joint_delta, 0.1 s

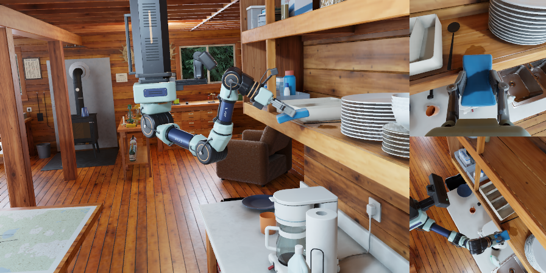R joints 56 72 90 36 -108 -12, 458 -444 1553, 82 -21 -53, -25 -97 0, 48. Torso joints 591. Base. Camera -36 -1784 1751, 13 97 -19, 99 -15 -5

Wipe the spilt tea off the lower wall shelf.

R471584307462549434499
